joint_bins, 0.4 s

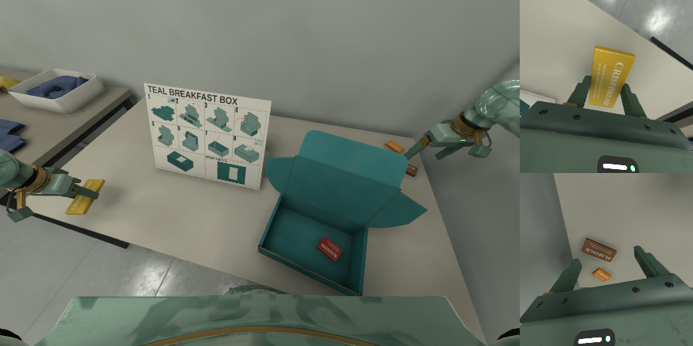R joints 68 65 -57 70 108 -101 32, 524 -535 125, 11 1 -99, -1 100 0, 95. L joints 107 90 -122 97 103 -63 25, 408 547 72, 21 -1 -98, 1 100 0, 53. Torso joints 305. Base. Head 0 54. Camera 152 -1 550, 58 0 -81, 0 -100 0

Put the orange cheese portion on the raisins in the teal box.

128 128 128 128 128 128 128 220 128 128 128 128 128 128 128 112 128 136 87 147 128 128
